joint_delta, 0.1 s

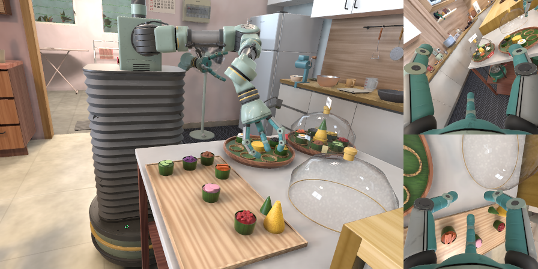R joints 96 12 110 113 -35 -73 -1, 339 -647 829, 29 -40 -87, -49 -84 23, 57, tips 0 -36 147, 32 18 147, -31 18 146. L joints 20 27 -19 141 -141 64 -116, 434 27 998, 52 -85 -7, -85 -51 -12, 142, tips 0 82 147, 71 -41 147, -71 -41 147. Torso joints 290. Base. Camera -57 -1217 1110, 29 89 -35, 95 -30 5

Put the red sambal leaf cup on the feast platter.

R477643465373418452500501t500500500i500500500m500501500 L500500500500499500500500 B500500500
